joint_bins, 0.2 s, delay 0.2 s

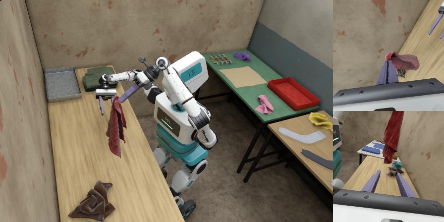R joints 116 108 -102 116 -29 64 -71, 377 -295 1070, 40 87 -29, 91 -38 13, 59. L joints 147 6 -77 66 99 -96 -3, 438 -45 1372, 72 -22 -66, -68 -41 -61, 4. Torso joints 279. Base. Camera 939 748 2134, -54 -53 -66, -76 64 11

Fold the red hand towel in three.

127 127 126 130 129 123 126 112 126 127 128 124 132 124 149 0 128 128 128 128
